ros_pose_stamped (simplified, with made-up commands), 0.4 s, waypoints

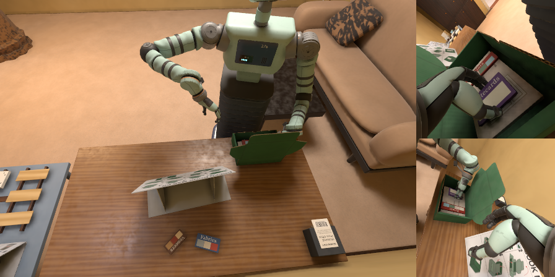R 404 -170 1069, 0 0 -100, 39 92 -1, 54, tips 13 6 105, 18 72 105, 3 72 106. L 363 155 807, 0 0 -100, -26 97 0, 52, tips 13 -8 105, 18 -72 105, 3 -72 105. Base. Camera 977 -106 1769, -54 -7 -84, -15 99 2
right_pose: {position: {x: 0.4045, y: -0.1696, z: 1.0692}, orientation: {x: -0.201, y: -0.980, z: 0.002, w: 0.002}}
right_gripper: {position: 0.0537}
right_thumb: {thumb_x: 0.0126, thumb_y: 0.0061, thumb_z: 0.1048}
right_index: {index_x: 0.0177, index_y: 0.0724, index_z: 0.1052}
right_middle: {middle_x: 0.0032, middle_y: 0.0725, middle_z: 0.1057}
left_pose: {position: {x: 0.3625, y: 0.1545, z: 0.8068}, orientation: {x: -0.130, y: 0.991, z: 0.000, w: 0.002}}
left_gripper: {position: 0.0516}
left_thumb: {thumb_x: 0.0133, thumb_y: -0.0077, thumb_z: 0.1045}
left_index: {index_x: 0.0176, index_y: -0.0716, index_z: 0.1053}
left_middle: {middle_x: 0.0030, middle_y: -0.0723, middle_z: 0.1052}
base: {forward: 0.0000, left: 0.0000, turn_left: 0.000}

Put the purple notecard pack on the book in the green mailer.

right_pose: {position: {x: 0.4046, y: -0.1698, z: 1.0689}, orientation: {x: -0.201, y: -0.980, z: 0.003, w: 0.002}}
right_gripper: {position: 0.0538}
right_thumb: {thumb_x: 0.0126, thumb_y: 0.0062, thumb_z: 0.1048}
right_index: {index_x: 0.0179, index_y: 0.0720, index_z: 0.1052}
right_middle: {middle_x: 0.0032, middle_y: 0.0724, middle_z: 0.1057}
left_pose: {position: {x: 0.3621, y: 0.1549, z: 0.7947}, orientation: {x: -0.132, y: 0.991, z: 0.001, w: 0.004}}
left_gripper: {position: 0.0366}
left_thumb: {thumb_x: 0.0161, thumb_y: -0.0468, thumb_z: 0.0934}
left_index: {index_x: 0.0173, index_y: -0.0450, index_z: 0.1003}
left_middle: {middle_x: 0.0040, middle_y: -0.0594, middle_z: 0.1030}
